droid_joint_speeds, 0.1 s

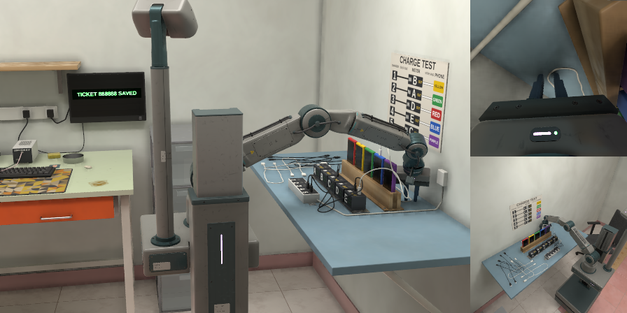R joints 95 58 -2 53 26 62 102, 69 -719 15, 35 -18 -92, 47 88 0, 20. Torso joints 410. Base. Camera -1716 241 670, 95 -18 -25, -18 -98 0

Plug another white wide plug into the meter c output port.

[0.00, -0.05, 0.02, 0.10, 0.02, -0.06, -0.04, 0.85, -0.001, 0.000, 0.000, 0.00]
